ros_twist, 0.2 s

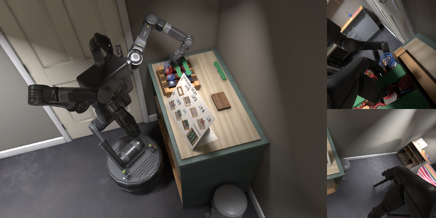R 397 -174 463, 0 0 -100, 100 0 0, 96, tips 15 -12 123, 21 106 124, 4 106 125, -13 107 122, -28 104 102. L 60 572 146, 4 -2 -100, 57 82 0, 27, tips 15 -26 124, 24 -68 125, 6 -68 125, -10 -42 56, -22 -42 51. Base. Camera 1108 -592 1607, -45 42 -79, 75 66 -8

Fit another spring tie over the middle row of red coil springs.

right_twist: {linear: {x: 0.000, y: 0.000, z: 0.000}, angular: {x: 0.00, y: 0.00, z: 0.00}}
right_gripper: {position: 0.096}
right_thumb: {thumb_x: 0.000, thumb_y: 0.000, thumb_z: 0.000}
right_index: {index_x: 0.000, index_y: 0.000, index_z: 0.000}
right_middle: {middle_x: 0.000, middle_y: 0.000, middle_z: 0.000}
right_ring: {ring_x: 0.000, ring_y: 0.000, ring_z: 0.000}
right_little: {little_x: 0.000, little_y: 0.000, little_z: 0.000}
left_twist: {linear: {x: 0.000, y: 0.000, z: 0.000}, angular: {x: 0.00, y: 0.00, z: 0.00}}
left_gripper: {position: 0.020}
left_thumb: {thumb_x: -0.007, thumb_y: 0.085, thumb_z: 0.025}
left_index: {index_x: 0.005, index_y: -0.045, index_z: 0.016}
left_middle: {middle_x: 0.003, middle_y: -0.041, middle_z: 0.017}
left_ring: {ring_x: 0.000, ring_y: 0.000, ring_z: 0.000}
left_little: {little_x: 0.000, little_y: 0.000, little_z: 0.000}
cmd_vel: {linear: {x: 0.000, y: 0.000}, angular: {z: 0.00}}
